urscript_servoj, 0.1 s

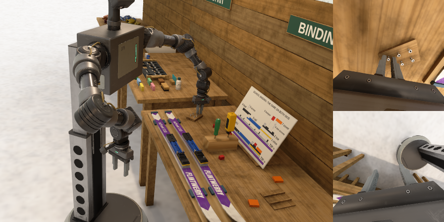R joints 77 56 -122 135 -62 -34 -90, 282 -340 953, 0 0 -100, -95 31 0, 58. L joints 69 66 -120 75 -40 3 51, 385 604 861, 0 0 -100, -79 -62 1, 15. Torso joints 915. Base. Camera 840 -1385 1836, -30 85 -44, 93 37 8
servoj([1.3439, 0.9767, -2.1209, 2.3525, -1.0899, -0.5937, -1.5654]) # right
rq_move(121) # right
servoj([1.2026, 1.1526, -2.0920, 1.3118, -0.7063, 0.0546, 0.8892]) # left
rq_move(221) # left
set_torso([0.915])
set_base([0.000, 0.000, 0.0000])

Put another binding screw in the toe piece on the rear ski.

rq_move(239) # left
set_base([0.000, 0.000, -0.0005])
